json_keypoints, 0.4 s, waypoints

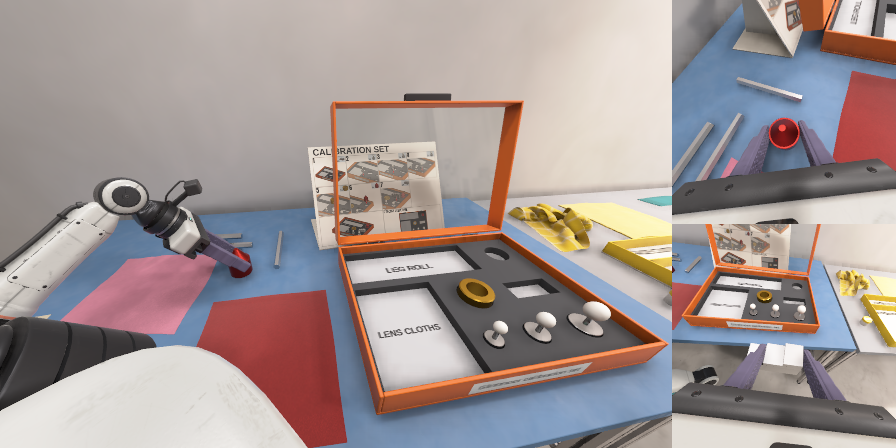R 431 -220 184, 49 54 -68, 74 -67 0, 67. L 277 550 40, 58 -8 -81, -14 -99 0, 53. Base. Head 45 30. Camera 134 64 399, 61 61 -50, 71 -71 0
{"right": {"points": [372.2, -284.8, 265.7, 399.2, -190.8, 183.8, 463.5, -248.9, 184.1]}, "left": {"points": [207.4, 559.6, 137.1, 271.8, 513.6, 39.8, 282.3, 585.9, 40.0]}, "base": [0.0, 0.0, 0.000], "head": [0.784, 0.523]}

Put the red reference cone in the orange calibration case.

{"right": {"points": [371.4, -285.8, 267.5, 402.3, -194.8, 186.0, 459.0, -246.7, 185.8]}, "left": {"points": [214.4, 552.4, 177.0, 279.6, 511.5, 79.8, 288.6, 573.9, 79.9]}, "head": [0.777, 0.523]}
